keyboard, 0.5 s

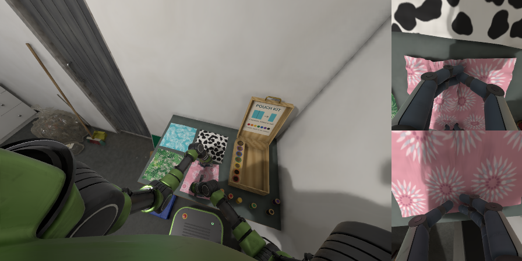R 12 957 178, 1 100 0, 95 -1 -30, 9, tips 0 -15 145, 12 13 146, -12 10 146. L 67 958 364, -1 100 1, 95 1 -30, 0, tips 0 7 139, 12 4 142, -12 -1 140. Base. Camera 974, 0 82 58, 100 0 0

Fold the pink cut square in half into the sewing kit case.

R> r2 w1 x9 thumb 0 6 -1 middle 0 -7 0 L> r1 thumb 0 -4 -2 index 0 3 -1 middle 0 3 -1
